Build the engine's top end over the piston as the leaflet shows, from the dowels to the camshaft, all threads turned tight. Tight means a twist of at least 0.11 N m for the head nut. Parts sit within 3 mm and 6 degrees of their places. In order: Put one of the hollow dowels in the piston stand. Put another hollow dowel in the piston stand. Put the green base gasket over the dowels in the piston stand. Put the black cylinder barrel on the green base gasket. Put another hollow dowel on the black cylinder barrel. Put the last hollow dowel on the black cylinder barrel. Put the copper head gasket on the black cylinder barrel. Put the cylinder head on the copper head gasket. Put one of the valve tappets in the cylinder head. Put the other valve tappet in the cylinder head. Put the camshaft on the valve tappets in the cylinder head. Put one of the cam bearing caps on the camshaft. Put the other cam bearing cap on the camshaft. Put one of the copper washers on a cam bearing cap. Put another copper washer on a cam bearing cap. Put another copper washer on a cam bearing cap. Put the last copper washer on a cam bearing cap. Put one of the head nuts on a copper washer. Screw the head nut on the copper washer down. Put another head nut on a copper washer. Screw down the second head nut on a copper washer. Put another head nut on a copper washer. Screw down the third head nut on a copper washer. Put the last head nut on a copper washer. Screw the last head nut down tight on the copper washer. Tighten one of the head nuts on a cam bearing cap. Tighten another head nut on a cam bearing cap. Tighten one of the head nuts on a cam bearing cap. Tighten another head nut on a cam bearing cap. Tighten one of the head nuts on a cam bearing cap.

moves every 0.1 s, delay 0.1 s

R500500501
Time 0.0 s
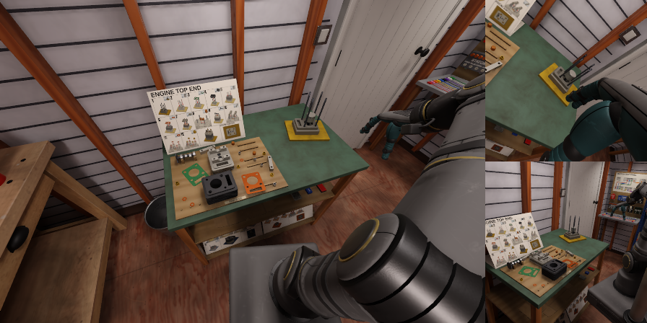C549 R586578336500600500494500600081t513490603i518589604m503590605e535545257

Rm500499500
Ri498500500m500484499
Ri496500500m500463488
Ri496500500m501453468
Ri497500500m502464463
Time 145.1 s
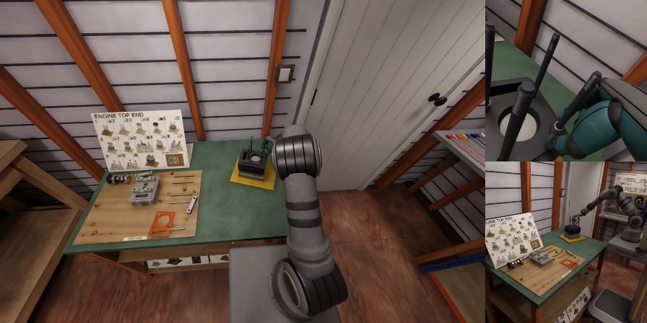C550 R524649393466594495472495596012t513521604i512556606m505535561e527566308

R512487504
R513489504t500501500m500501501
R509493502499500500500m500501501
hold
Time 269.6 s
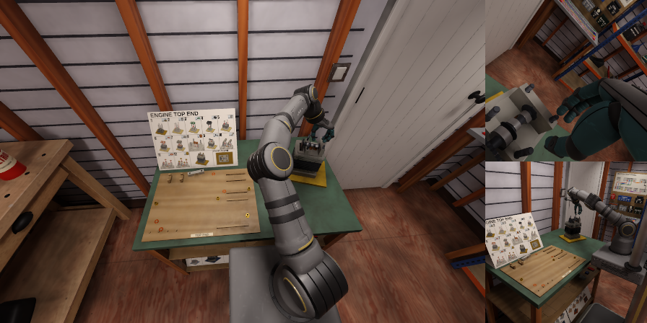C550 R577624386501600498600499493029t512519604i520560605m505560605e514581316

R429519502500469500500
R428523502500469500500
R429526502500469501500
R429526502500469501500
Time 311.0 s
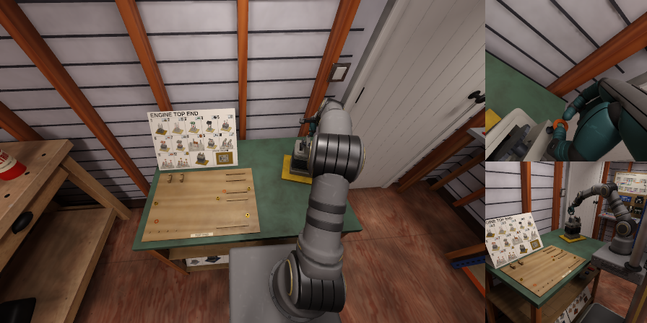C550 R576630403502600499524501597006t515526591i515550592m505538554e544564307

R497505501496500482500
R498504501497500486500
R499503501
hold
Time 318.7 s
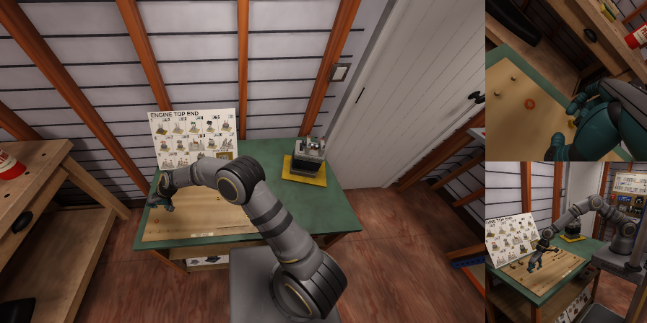C550 R414673333501600500400501500016t514519591i514560592m505536562e499580306

R483515493500495501500
R494511498500498501500
hold
hold
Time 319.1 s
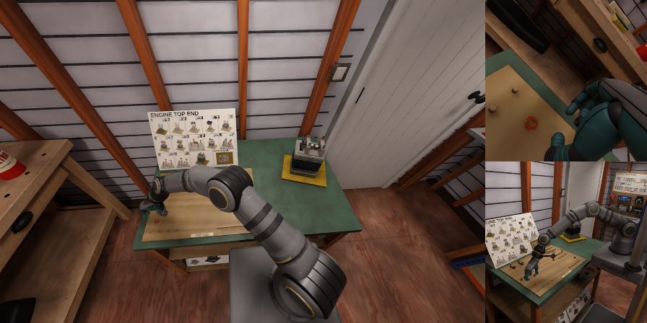C550 R407677330501600500400501493016t514519591i514560592m505536562e493589306

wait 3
R502499501
hold
R502499501
hold
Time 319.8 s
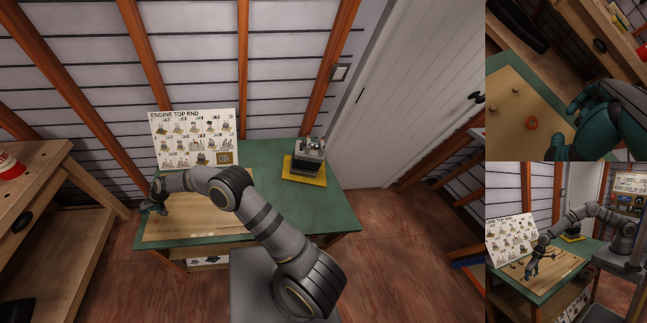C550 R407677330500600500400500493016t514519591i514560592m505536562e494589306

hold
R502505496
R503510491
R503515486
R503516486
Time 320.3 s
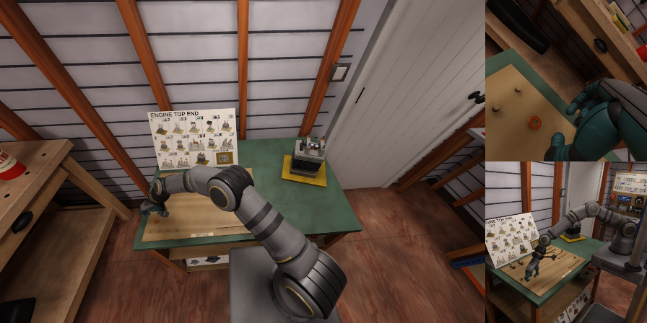C550 R408679329500600500400500493016t514519591i514560592m505536562e494589306

R502515490
R502513495
R502510499
R501508500
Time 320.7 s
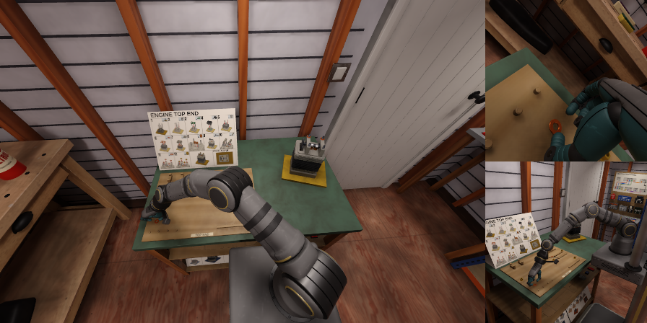C550 R408684325500600500400500493016t514519591i514560592m505536562e493591307

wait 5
R501500500
hold
hold
R501501500
hold
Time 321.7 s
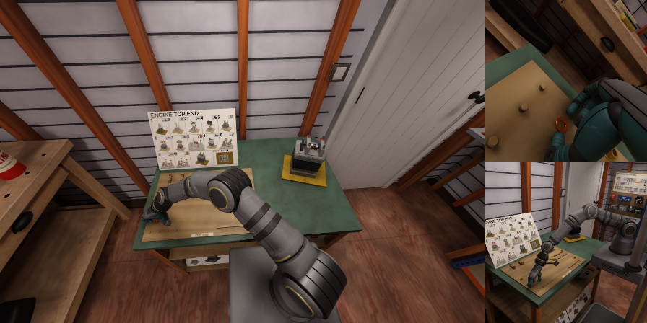C550 R408687325500600500400500493016t514519591i514560591m505536562e493593307

R501500500t501505500i500495500
hold
R501500500
Ri500495501
hold
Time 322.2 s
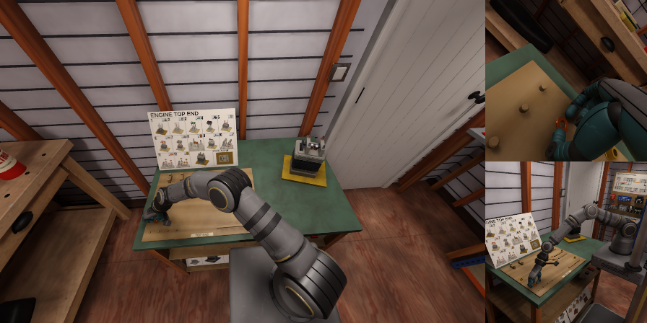C550 R408687325500600500400500493009t515524591i514555591m505536562e493593307

R501501500t500502500i501495500
Rt500502500i501495500
Rt500503500i501495500
Rt500499500i500499500
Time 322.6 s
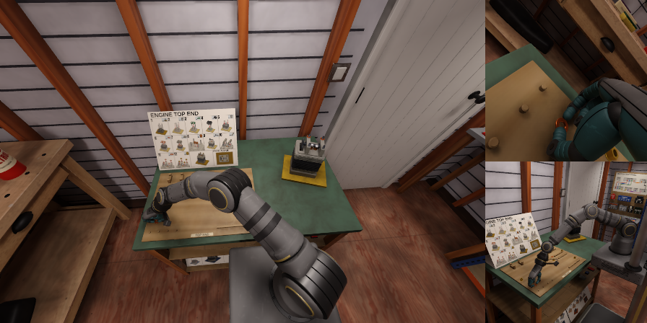C550 R408687325500600500400500493005t515525591i515550592m505536562e493593307

Rt500502498i500498498m500500499
Rt500503498i500497498m500500497
R501500501t500504498i500496498
Ri501496499m500500497
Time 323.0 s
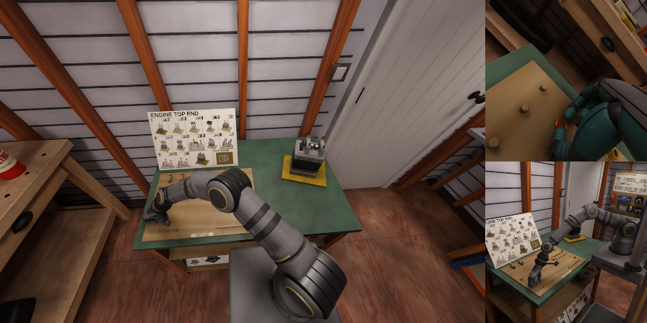C550 R408687325500600500400500493006t514525590i515550591m505536560e493593307

Rm500500497
hold
R501500500
Rm500500498
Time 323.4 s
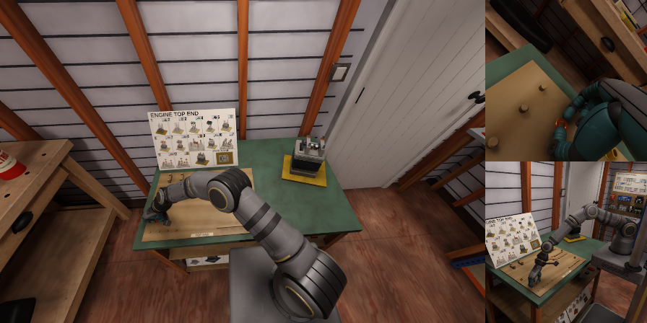C550 R408687325500600500400500493005t514525590i516550591m505536557e493593307

hold
R501497500
R501494500m500501499
R501490500
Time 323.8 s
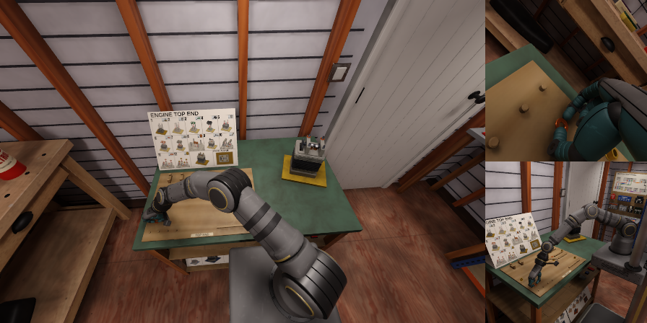C550 R408687325500600500400500493005t514525590i516550592m505536555e493593307

R501489500
R504487501500501500500
R508484503500503500500
R520482507500506500500
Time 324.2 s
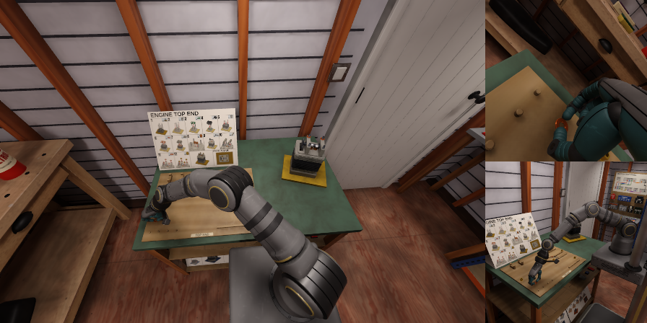C550 R409683325500600500400500494006t514525590i516550592m505537555e493590306

R534481512500511500500
R550481517500516500500
R561480520499521500500
R568479523499523500500
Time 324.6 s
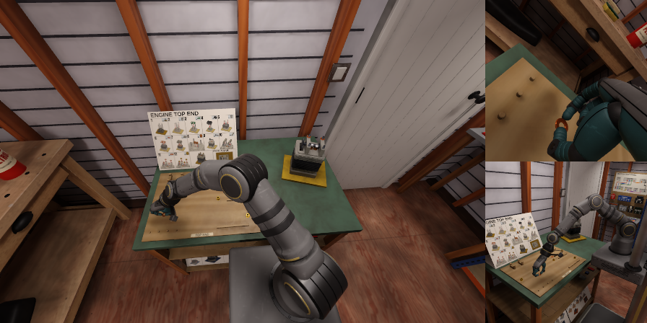C550 R421676329500600500400500508006t514525590i516550592m505537555e501580307

R571478523499524500500
R572478524500524499500
R572478524500524499500
R572478524500525499500
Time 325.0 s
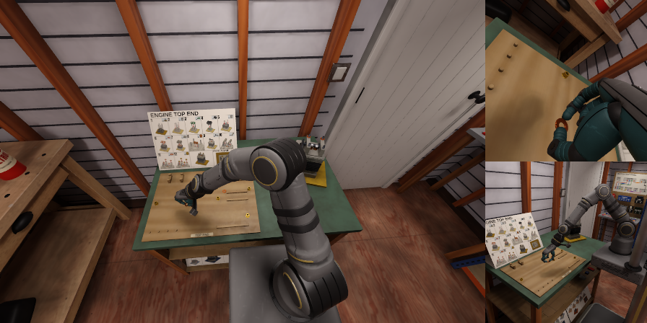C550 R445669337500600500407500536006t514525590i516550592m505537555e517567306

R572478524500525500500t501503499
R572478524500525500500
R572478524499524500500
R572478524499524499500
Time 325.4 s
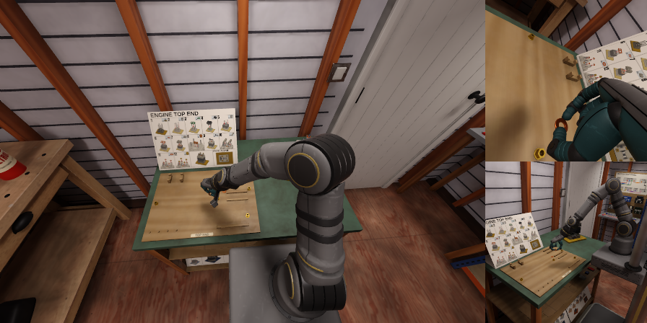C550 R470661345499600500422499562006t515525591i516550592m505537555e532557298

R572478524499524499500
R572478524500524499500
R572478524500524500500
R572478524500524500500
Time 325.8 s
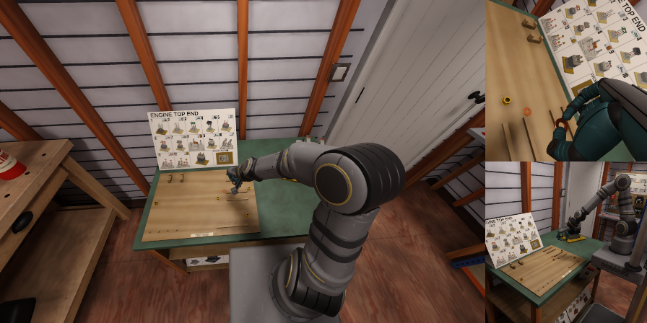C550 R495653354500600500443500582006t515525591i516550592m505537555e539552287

R572478524500524500500
R572478524500525499500
R572478524500525499500
R571478523500524500500
